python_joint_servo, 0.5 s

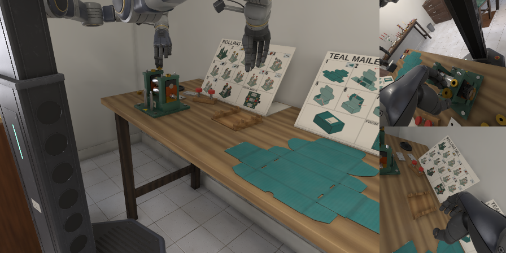R joints 106 99 -90 115 108 -50 -16, 375 -373 247, 0 0 -100, 94 35 0, 44, tips 15 17 124, 22 76 126, 4 76 126, -13 76 121, -27 78 109. L joints 25 81 -84 64 116 -98 -97, 471 89 185, 0 1 -100, 75 66 1, 30, tips 15 -24 125, 24 -69 125, 6 -69 125, -10 -42 58, -21 -40 53. Torso joints 589. Base. Camera -405 -717 411, 74 54 -41, 59 -81 0
right.servo_j([1.855, 1.734, -1.570, 2.005, 1.884, -0.871, -0.278])
right.gripper.move(0.044)
right.move_thumb(0.015, 0.017, 0.124)
right.move_index(0.022, 0.076, 0.126)
right.move_middle(0.004, 0.076, 0.126)
right.move_ring(-0.013, 0.076, 0.121)
right.move_little(-0.027, 0.078, 0.109)
left.servo_j([0.440, 1.417, -1.462, 1.119, 2.016, -1.702, -1.695])
left.gripper.move(0.030)
left.move_thumb(0.015, -0.024, 0.125)
left.move_index(0.024, -0.069, 0.125)
left.move_middle(0.006, -0.069, 0.125)
left.move_ring(-0.010, -0.042, 0.058)
left.move_little(-0.021, -0.040, 0.053)
torso.move(0.589)
base.move(0.000, 0.000, 0.000)

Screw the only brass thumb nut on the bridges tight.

right.servo_j([1.855, 1.735, -1.570, 2.003, 1.885, -0.873, -0.279])
right.move_index(0.021, 0.077, 0.126)
left.servo_j([0.801, 1.407, -1.544, 1.626, 1.778, -1.073, -0.646])
left.move_middle(0.006, -0.070, 0.125)
left.move_ring(-0.010, -0.041, 0.064)
left.move_little(-0.022, -0.039, 0.059)
